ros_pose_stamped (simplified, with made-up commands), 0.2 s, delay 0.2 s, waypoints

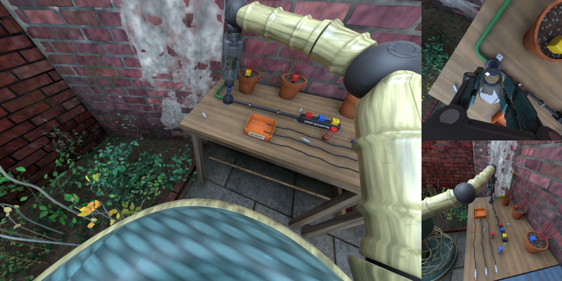R 810 227 164, 0 0 -100, 34 -94 0, 42. Camera 121 32 478, 60 26 -76, 40 -92 0
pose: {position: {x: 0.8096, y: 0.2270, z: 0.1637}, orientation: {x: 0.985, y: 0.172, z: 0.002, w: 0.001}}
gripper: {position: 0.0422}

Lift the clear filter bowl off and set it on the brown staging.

pose: {position: {x: 0.7651, y: 0.2253, z: 0.1713}, orientation: {x: 0.992, y: 0.129, z: 0.002, w: 0.001}}
gripper: {position: 0.0321}
